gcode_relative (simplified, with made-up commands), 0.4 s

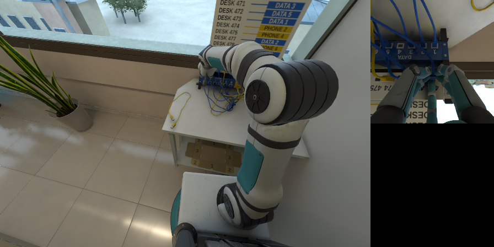R 748 123 174, 70 -9 -71, 64 51 57, 17, tips 0 -12 146, 14 -1 145, 9 10 147, -15 19 145, -9 -5 146. Base. Camera 13 195 616, 58 5 -81, 9 -100 0

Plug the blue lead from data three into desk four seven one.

G91 G1 X-2.4 Y0.2 Z10.2 A0.0 B-1.2 C0.2 S0.0
M100 (thumb) 0.0 -3.5 2.2
M100 (index) 5.6 -2.2 4.9
M100 (middle) 3.7 4.5 5.2
M100 (ring) -3.6 6.4 4.5
M100 (little) -5.5 -2.0 4.9
